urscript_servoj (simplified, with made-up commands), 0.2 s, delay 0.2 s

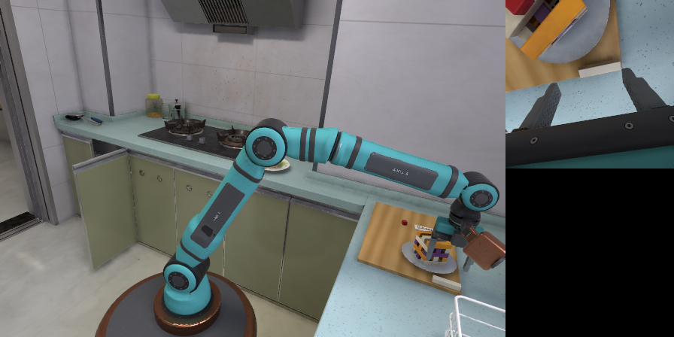R joints 80 22 78 0 80 103, 195 -805 471, 0 1 -100, -6 -100 -1, 83. Base. Camera -697 -561 1030, 85 36 -39, 41 -91 6
servoj([1.4049, 0.3865, 1.3660, 0.0000, 1.3916, 1.7947])
rq_move(63)
set_base([0.000, 0.000, 0.0000])

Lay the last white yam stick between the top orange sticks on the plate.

servoj([1.4191, 0.4056, 1.3584, 0.0026, 1.3734, 1.7941])
